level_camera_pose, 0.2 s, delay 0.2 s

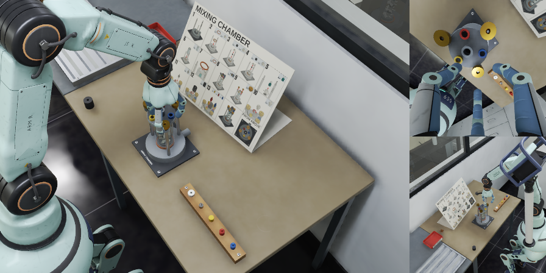R -124 1019 817, 0 100 0, 79 0 -61, 65, tips 0 -42 151, 35 20 151, -35 20 151. Base. Camera 1235, -1 81 59, 100 1 0
R469755454500600500579500439065t500500500i500500500m500500500 B500500500

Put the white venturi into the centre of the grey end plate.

R469755454500600500579500439142t500460496i536521496m464521496
